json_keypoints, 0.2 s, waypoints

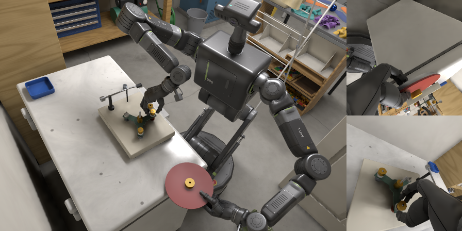R 384 -126 945, 0 1 -100, 75 -66 -1, 27, tips 15 25 125, 24 67 126, 6 67 125, -10 42 58, -22 41 53. L 491 254 856, 4 -97 24, -1 24 97, 10, tips 15 -35 124, 24 -60 125, 6 -60 125, -10 -43 56, -22 -41 51. Base. Camera 913 362 1756, -54 -38 -75, -67 74 10
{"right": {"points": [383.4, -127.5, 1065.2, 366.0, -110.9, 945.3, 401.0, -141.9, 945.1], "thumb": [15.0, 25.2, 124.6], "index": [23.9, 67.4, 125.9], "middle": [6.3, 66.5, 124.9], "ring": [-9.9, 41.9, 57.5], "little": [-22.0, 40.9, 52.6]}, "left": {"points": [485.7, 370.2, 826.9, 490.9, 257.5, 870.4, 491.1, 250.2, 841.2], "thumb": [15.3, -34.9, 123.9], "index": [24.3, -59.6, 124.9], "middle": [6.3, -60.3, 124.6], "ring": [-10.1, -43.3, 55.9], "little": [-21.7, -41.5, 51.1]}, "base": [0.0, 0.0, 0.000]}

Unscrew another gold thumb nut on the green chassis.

{"right": {"points": [383.7, -127.2, 1065.3, 375.1, -105.3, 945.3, 391.8, -148.8, 945.3], "thumb": [15.0, 26.2, 124.6], "index": [23.6, 67.9, 125.9], "middle": [6.3, 67.5, 125.9], "ring": [-9.9, 40.9, 63.0], "little": [-20.9, 39.5, 57.3]}, "left": {"points": [485.8, 369.5, 827.6, 490.8, 256.0, 867.3, 491.0, 251.0, 847.9], "thumb": [21.9, -79.9, 95.9], "index": [17.5, -29.8, 108.8], "middle": [4.3, -34.4, 108.7], "ring": [-10.2, -43.6, 55.6], "little": [-21.1, -40.7, 51.7]}, "base": [0.0, 0.1, 0.000]}
